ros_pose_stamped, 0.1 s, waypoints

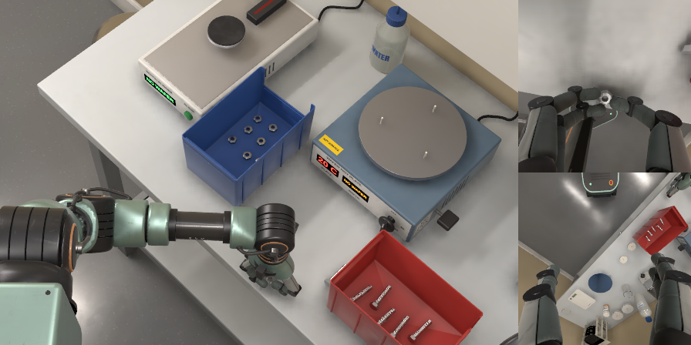R 623 20 517, 0 0 -100, 0 100 0, 126, tips 0 -75 146, 12 74 147, -12 74 147. L 398 413 11, 0 0 -100, 82 -57 0, 7, tips 0 15 129, 12 -13 130, -12 -5 129. Camera 335 -222 1563, 3 49 -87, 100 -1 3
right_pose: {position: {x: 0.6234, y: 0.0198, z: 0.5171}, orientation: {x: 0.000, y: -1.000, z: 0.000, w: 0.002}}
right_gripper: {position: 0.1261}
right_thumb: {thumb_x: 0.0000, thumb_y: -0.0749, thumb_z: 0.1456}
right_index: {index_x: 0.0115, index_y: 0.0736, index_z: 0.1467}
right_middle: {middle_x: -0.0115, middle_y: 0.0736, middle_z: 0.1467}
left_pose: {position: {x: 0.3976, y: 0.4131, z: 0.0110}, orientation: {x: 0.887, y: 0.462, z: -0.003, w: 0.001}}
left_gripper: {position: 0.0071}
left_thumb: {thumb_x: 0.0000, thumb_y: 0.0151, thumb_z: 0.1287}
left_index: {index_x: 0.0115, index_y: -0.0128, index_z: 0.1305}
left_middle: {middle_x: -0.0115, middle_y: -0.0054, middle_z: 0.1293}

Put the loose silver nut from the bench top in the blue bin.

right_pose: {position: {x: 0.6237, y: 0.0197, z: 0.5173}, orientation: {x: 0.000, y: -1.000, z: -0.001, w: 0.001}}
left_pose: {position: {x: 0.4021, y: 0.4176, z: 0.0203}, orientation: {x: 0.887, y: 0.462, z: -0.003, w: 0.000}}
left_gripper: {position: 0.0000}
left_thumb: {thumb_x: 0.0000, thumb_y: 0.0128, thumb_z: 0.1279}
left_index: {index_x: 0.0115, index_y: -0.0095, index_z: 0.1293}
left_middle: {middle_x: -0.0115, middle_y: -0.0048, middle_z: 0.1291}
